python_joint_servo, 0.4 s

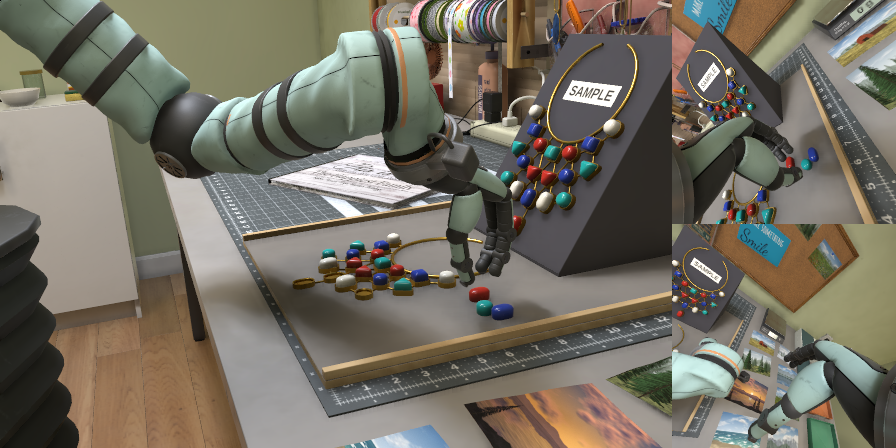R joints 125 34 -89 104 -129 94 -109, 464 55 325, 0 0 -100, 100 0 0, 81, tips 13 -10 103, 18 89 104, 3 90 105. L joints 41 22 -32 94 46 -131 127, 541 185 54, 0 -1 -100, -70 -71 0, 19, tips 13 -23 104, 18 -55 105, 3 -55 105. Torso joints 231. Camera 485 -395 286, -11 95 -30, 99 10 -7
right.servo_j([2.173, 0.591, -1.555, 1.812, -2.251, 1.634, -1.899])
right.gripper.move(0.081)
right.move_thumb(0.013, -0.010, 0.103)
right.move_index(0.018, 0.089, 0.104)
right.move_middle(0.003, 0.090, 0.105)
left.servo_j([0.710, 0.377, -0.550, 1.637, 0.801, -2.282, 2.219])
left.gripper.move(0.019)
left.move_thumb(0.013, -0.023, 0.104)
left.move_index(0.018, -0.055, 0.105)
left.move_middle(0.003, -0.055, 0.105)
torso.move(0.231)

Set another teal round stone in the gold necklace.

left.servo_j([0.725, 0.307, -0.510, 1.565, 0.773, -2.352, 2.309])
left.move_thumb(0.013, -0.024, 0.105)
left.move_index(0.018, -0.056, 0.105)
